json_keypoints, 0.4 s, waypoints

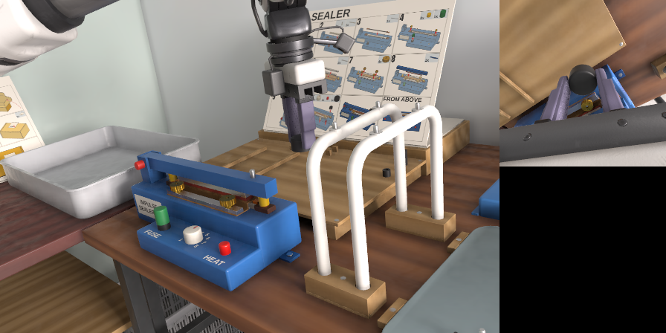R 699 -85 116, 1 0 -100, -50 -86 0, 35. Base. Camera 113 -473 328, 71 62 -33, 60 -78 -15
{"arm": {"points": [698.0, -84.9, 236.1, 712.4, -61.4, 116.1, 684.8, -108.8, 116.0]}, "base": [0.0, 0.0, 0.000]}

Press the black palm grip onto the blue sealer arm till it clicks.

{"arm": {"points": [619.1, -66.7, 256.4, 630.3, -47.4, 136.4, 607.3, -85.9, 136.5]}, "base": [0.0, -0.1, 0.000]}
